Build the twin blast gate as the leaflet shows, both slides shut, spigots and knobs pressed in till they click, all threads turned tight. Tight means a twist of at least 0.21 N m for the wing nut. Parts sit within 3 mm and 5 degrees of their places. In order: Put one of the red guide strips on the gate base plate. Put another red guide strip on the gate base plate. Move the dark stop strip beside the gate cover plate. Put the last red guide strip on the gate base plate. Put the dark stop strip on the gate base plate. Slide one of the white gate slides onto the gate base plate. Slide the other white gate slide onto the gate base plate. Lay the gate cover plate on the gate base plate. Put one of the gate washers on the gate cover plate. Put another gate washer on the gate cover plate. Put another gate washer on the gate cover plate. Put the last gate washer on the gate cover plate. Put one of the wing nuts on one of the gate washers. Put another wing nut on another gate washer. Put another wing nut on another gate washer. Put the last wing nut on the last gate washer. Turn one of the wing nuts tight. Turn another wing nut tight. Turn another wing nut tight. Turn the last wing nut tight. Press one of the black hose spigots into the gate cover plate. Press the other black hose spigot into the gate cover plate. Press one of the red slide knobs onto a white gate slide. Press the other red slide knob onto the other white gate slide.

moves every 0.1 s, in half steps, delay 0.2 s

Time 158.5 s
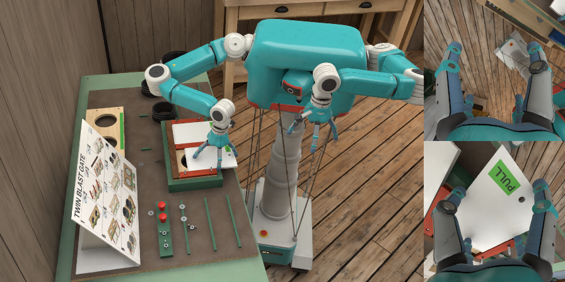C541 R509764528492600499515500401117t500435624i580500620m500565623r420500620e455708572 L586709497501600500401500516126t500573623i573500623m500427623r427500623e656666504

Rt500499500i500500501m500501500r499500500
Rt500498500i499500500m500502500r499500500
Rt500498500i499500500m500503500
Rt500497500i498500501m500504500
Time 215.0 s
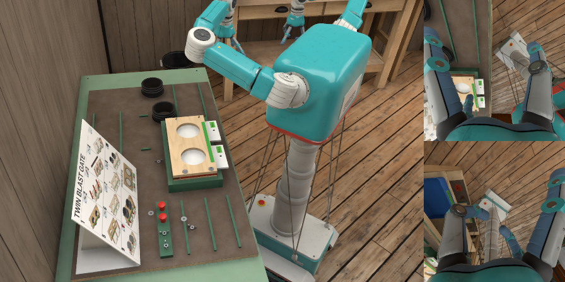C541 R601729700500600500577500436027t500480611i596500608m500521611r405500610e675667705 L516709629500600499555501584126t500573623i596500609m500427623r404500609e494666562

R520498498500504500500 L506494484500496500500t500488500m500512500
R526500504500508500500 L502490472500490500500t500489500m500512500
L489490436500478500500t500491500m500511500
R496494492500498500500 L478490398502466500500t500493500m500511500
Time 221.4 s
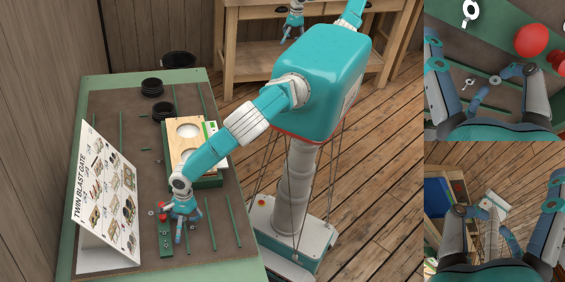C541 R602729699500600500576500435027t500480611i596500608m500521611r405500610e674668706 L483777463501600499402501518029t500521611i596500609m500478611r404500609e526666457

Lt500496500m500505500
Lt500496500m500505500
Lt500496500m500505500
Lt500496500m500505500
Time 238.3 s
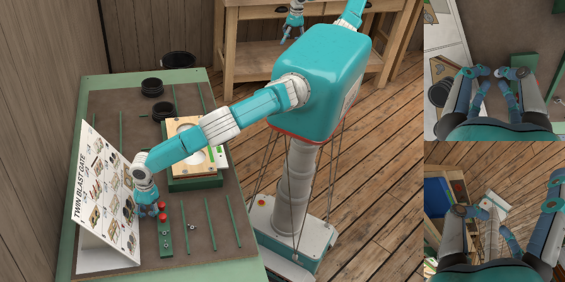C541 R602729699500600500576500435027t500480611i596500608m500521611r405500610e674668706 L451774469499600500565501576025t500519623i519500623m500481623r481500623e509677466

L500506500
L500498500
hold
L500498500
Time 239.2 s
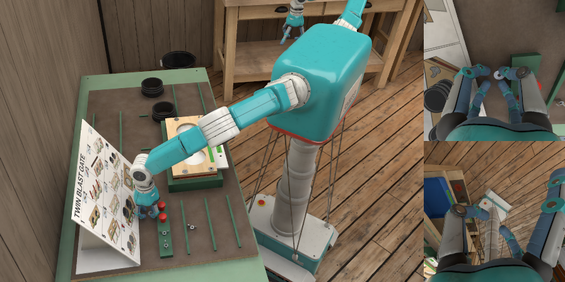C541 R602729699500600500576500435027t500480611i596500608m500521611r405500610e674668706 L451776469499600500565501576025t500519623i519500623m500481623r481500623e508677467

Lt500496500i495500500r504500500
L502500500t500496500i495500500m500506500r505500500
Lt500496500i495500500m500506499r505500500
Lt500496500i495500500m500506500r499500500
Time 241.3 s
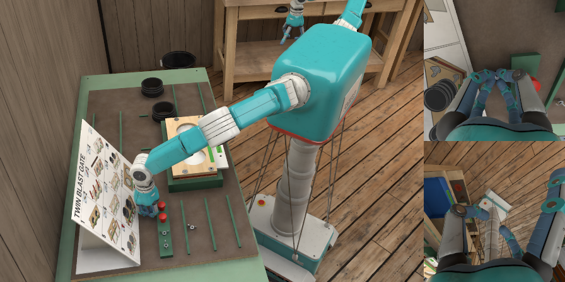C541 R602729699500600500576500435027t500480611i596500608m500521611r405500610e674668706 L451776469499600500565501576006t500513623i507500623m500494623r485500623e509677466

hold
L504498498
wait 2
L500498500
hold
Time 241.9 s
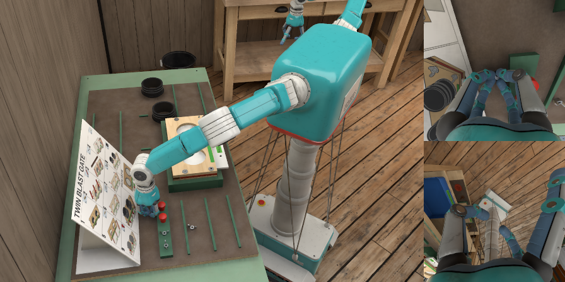C541 R602729699500600500576500435027t500480611i596500608m500521611r405500610e674668706 L452776469500600500565501576007t500513623i507500623m500494623r485500623e509677466

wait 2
L500496500
L500492500
L498486498
L498482498
L498480500
L500480500
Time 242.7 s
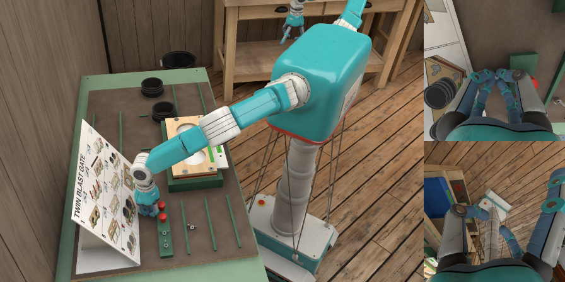C541 R602729699500600500576500435027t500480611i596500608m500521611r405500610e674668706 L452774469500600500565501576006t500513623i507500623m500494623r485500623e509677466

L500486500
hold
hold
hold
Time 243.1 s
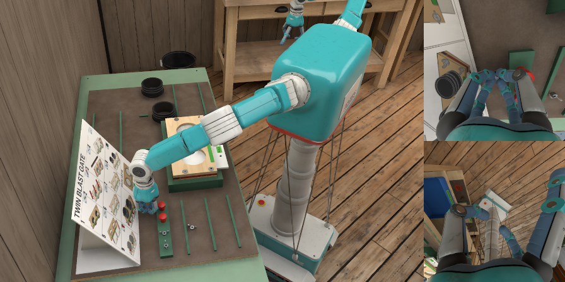C541 R602729699500600500576500435027t500480611i596500608m500521611r405500610e674668706 L451771469499600500565501576006t500513623i507500623m500494623r485500623e510675465

L502482500
L502462502500502500500
L506448516500508500500
L515444538500514500500
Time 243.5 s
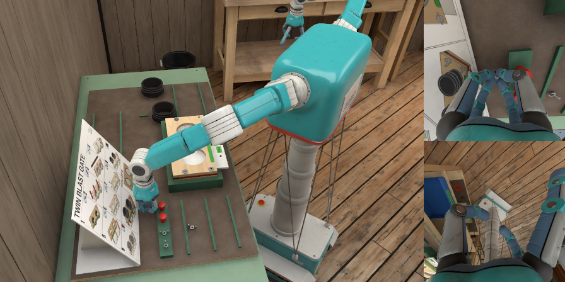C541 R602729699500600500576500435027t500480611i596500608m500521611r405500610e674668706 L451769469499600500565501576006t500513623i507500623m500494623r485500623e511675465

L525448564500524500500
L533456585500534500500
L537468597500538500500
L537478599500538500500
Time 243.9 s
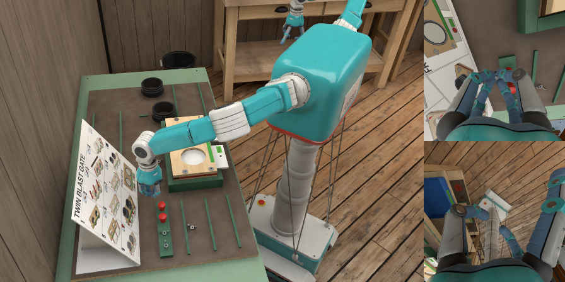C541 R602729699500600500576500435027t500480611i596500608m500521611r405500610e674668706 L455758480499600500575501566006t500513623i507500623m500494623r485500623e516669463

L538482601500540498500
L538484603502540498500
L538488603502540500500
L538490605500540500500
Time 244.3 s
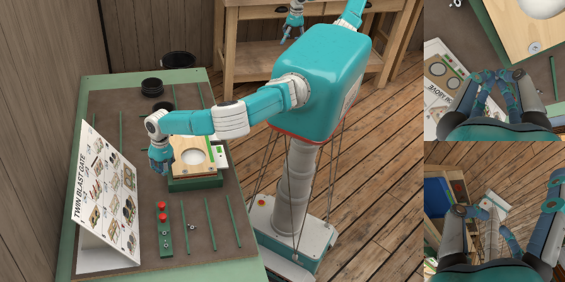C541 R602729699500600500576500436027t500480611i596500608m500521611r405500610e674668706 L463754501499600499591501541006t500513623i507500623m500494623r485500623e516668463

L538492603500540500500
L538494603500540500500
L540494603500542500500e451516543
L540494601500540498500e449512551
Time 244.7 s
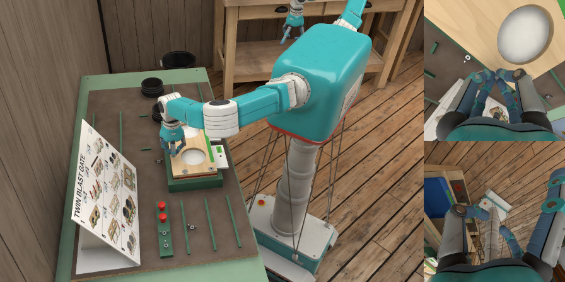C541 R602729699500600500576500435027t500480611i596500608m500521611r405500610e674668706 L471752523499600500599501512006t500513623i507500623m500494623r485500623e510670467

L540496603502540498500
L538498601502540500500
L538498603500542500500
L538498601500540500500
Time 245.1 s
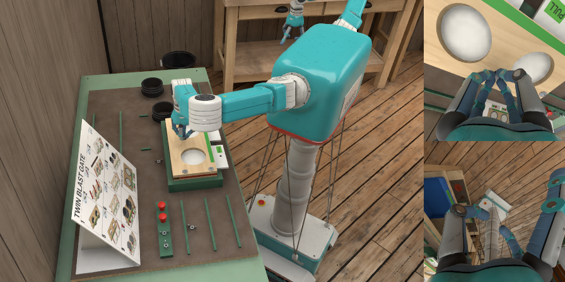C541 R602729699500600500576500435027t500480611i596500608m500521611r405500610e674669706 L479752546500600500598500482006t500513623i507500623m500494623r485500623e499674478

L536498601500538500500
L535500593500536500500e463516589
L531502580502532500500e473512580
L527504568502528500500e481510568
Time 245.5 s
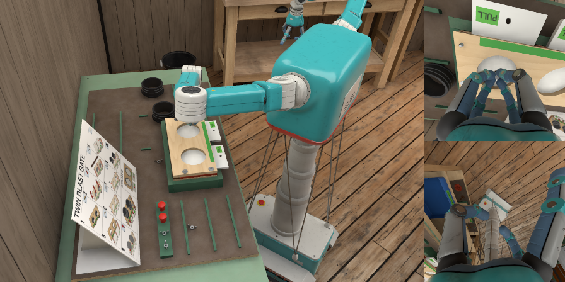C541 R602729699500600500576500435027t500480611i596500608m500521611r405500610e674668706 L486752567500600500589500454006t500513623i507500623m500494623r485500623e488679495

L523504554500522500500
L517502542500516500500
L512504528502510500500
L506508514502506500500
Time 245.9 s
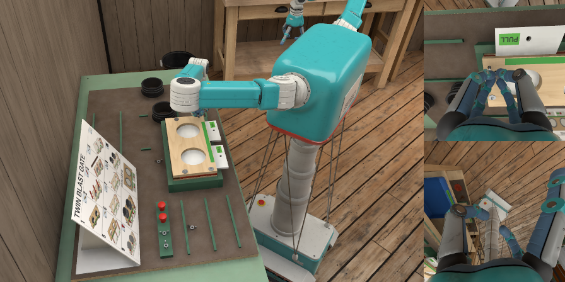C541 R602729699500600500576500435027t500480611i596500608m500521611r405500610e674669706 L492753581500600500578500438006t500513623i507500623m500494623r485500623e483681510

hold
hold
hold
L500498498
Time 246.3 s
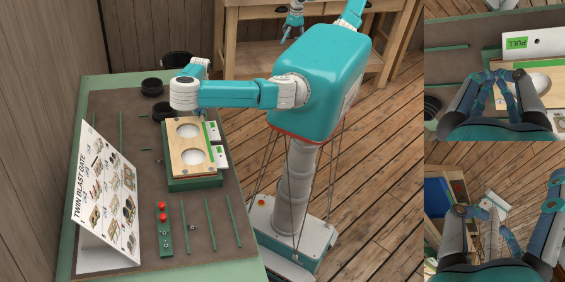C541 R602729699500600500576500435027t500480611i596500608m500521611r405500610e674668706 L492755584500600501576501435006t500513623i507500623m500494623r485500623e483683515

L498500498498500502500
L498502498
L500504500
L500506500
L500506498
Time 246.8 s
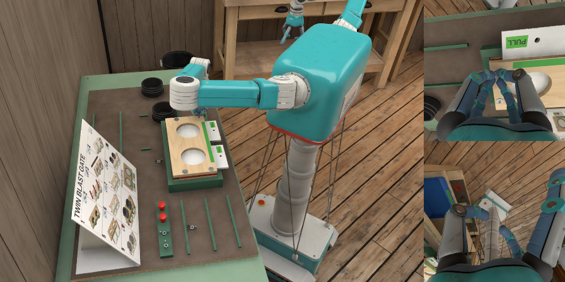C541 R602729699500600500576500435027t500480611i596500608m500521611r405500610e674668706 L492755584499600500576501435006t500513623i507500623m500494623r485500623e482683515

L500506498
L500506498
L502506500
L502506500
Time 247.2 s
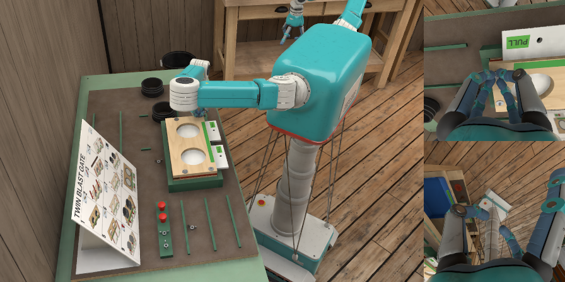C541 R602729699500600500576500435027t500480611i596500608m500521611r405500610e674668706 L492757584499600500576501435006t500513623i507500623m500494623r485500623e482684515

L502506500
hold
L502498500
hold
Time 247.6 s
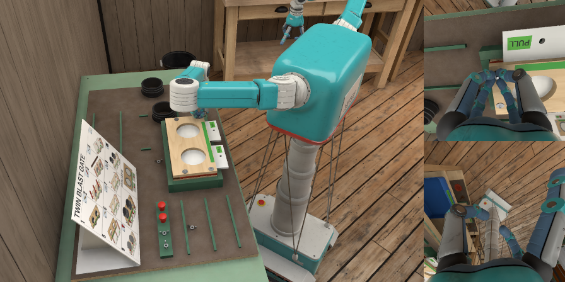C541 R602729699500600500576500435027t500480611i596500608m500521611r405500610e674668706 L492758584499600500576501435007t500513623i507500623m500494623r485500623e482685515

hold
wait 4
L502496498t500494497i493500495m500507495r509500495
Lt500500499i502500498m500498498r503500498
Lt500505500i510500500m500489500r497500500
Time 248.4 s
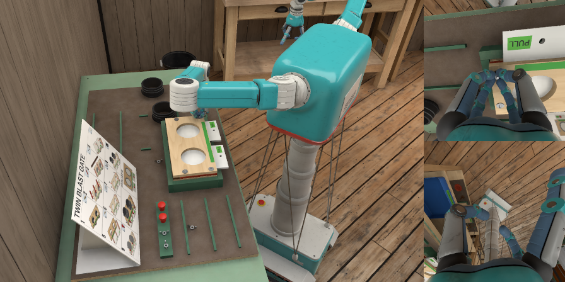C541 R602729699500600500576500435027t500480611i596500608m500521611r405500610e674668706 L492758584499600500576501435007t500513623i507500623m500494623r485500623e482685515

Lt500506500i512500500m500487500r495500500
Li510500501
Lm500494501
hold
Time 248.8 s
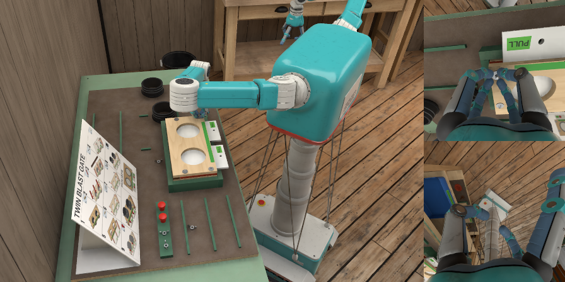C541 R602729699500600500576500435027t500480611i596500608m500521611r405500610e674668706 L492758584499600500576501435017t500517623i513500622m500487622r484500623e482685515

hold
hold
L496480496500494500500i499500500m500502500r501500500
L492464490500482500500t500493498i490500496m500511496r510500496
L482464476500460498500t500497500i498500500m500503500r503500500
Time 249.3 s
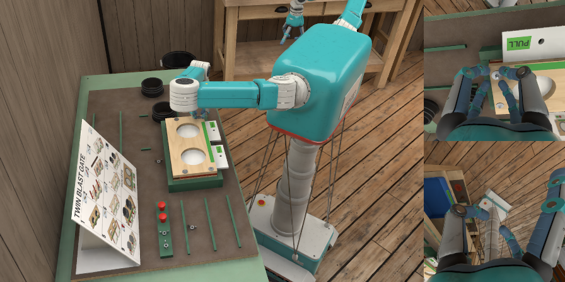C541 R602729699500600500576500435027t500480611i596500608m500521611r405500610e674668706 L492758584499600500576501435026t500519623i519500623m500480623r481500623e482685515

L473476464500436498500t500493497i489500495m500511495r511500495
L463486455500420500500t500502501i503500501m500498501r498500501
L459490449500412500500t500502501i503500501m500497501
L459492447500410500500i506500503
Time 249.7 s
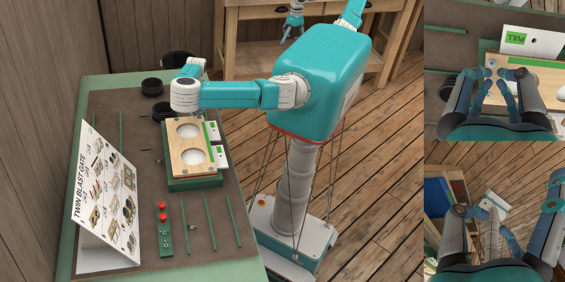C541 R602729699500600500576500435027t500480611i596500608m500521611r405500610e674668706 L488752579500600500591500459015t500515622i514500621m500487622r486500622e484681509

L459494449500410500500i503500502r497500502e515486458
L459496449498408500500m500498501
L459498449498410500500
L459500449500408500500
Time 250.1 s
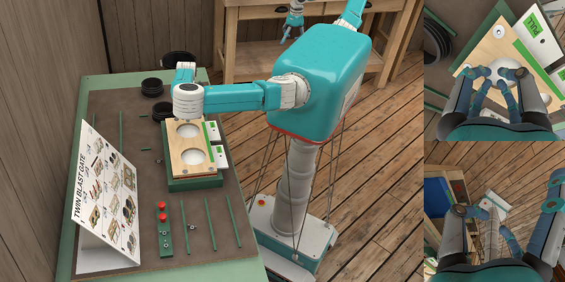C541 R602729699500600500576500435027t500480611i596500608m500521611r405500610e674668706 L479751568500600500597500524019t500517623i516500623m500484623r484500623e487679499

L459500449500410500500
L459502449500410500500
L459504447500408500500
L459508449500410500500e512494478
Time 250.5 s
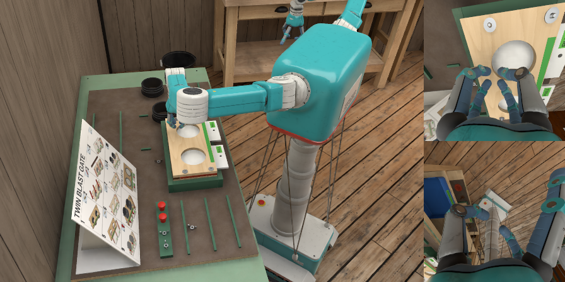C541 R602729699500600500576500435027t500480611i596500608m500521611r405500610e674668706 L470751558501600499561500579020t500517623i517500623m500484623r483500623e490678491

L459510449500410500500
L459512449498408502500
L459516447498408500500
L461520449500414500500
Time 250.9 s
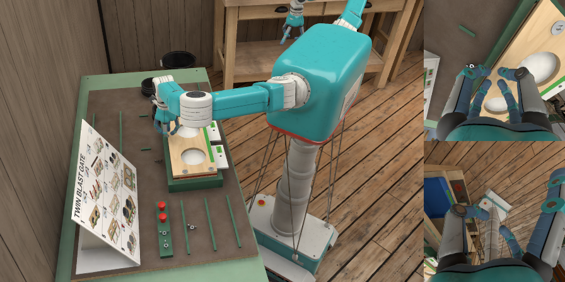C541 R602729699500600500576500435027t500480611i596500608m500521611r405500610e674668706 L461753547501600500498500600020t500517623i517500623m500483623r483500623e493677486

L463526455500420502500
L469534462498430502500
L474542468500442500500
L484542478500462500500
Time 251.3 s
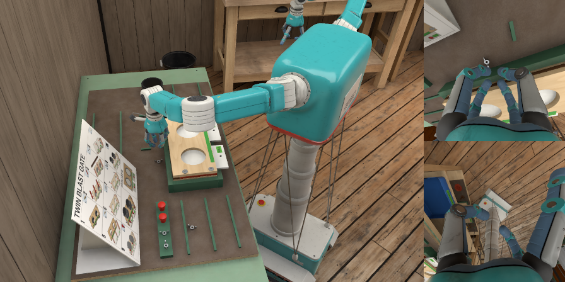C541 R602729699500600500576500435027t500480611i596500608m500521611r405500610e674668706 L453758536501600499438501579020t500517623i517500623m500483623r483500623e494679483

L492538488500478500500
L498530496
L500520498
L500508498500500502500
